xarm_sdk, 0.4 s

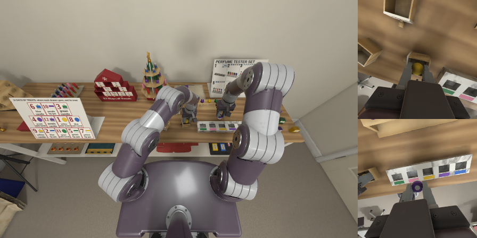R 451 -270 156, 0 0 -100, 0 -100 0, 28. L 476 -58 55, -2 10 -99, 12 -99 -11, 29. Base. Head 0 57. Camera 13 -2 788, 54 0 -84, 0 -100 0
right.set_servo_cartesian([451.2, -269.8, 156.1, 179.8, 0.0, 0.0])
right.set_gripper_position(251)
left.set_servo_cartesian([476.1, -58.0, 54.6, -173.9, 0.5, 7.2])
left.set_gripper_position(265)
base.move(0.0, 0.0, 0.0)
head.move(-0.1, 57.0)

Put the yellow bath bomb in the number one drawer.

right.set_servo_cartesian([451.0, -269.6, 156.2, 179.7, 0.0, 0.0])
right.set_gripper_position(0)
left.set_servo_cartesian([475.9, -57.3, 47.2, -176.0, 0.4, 7.2])
left.set_gripper_position(0)
base.move(-0.2, 0.1, 0.0)
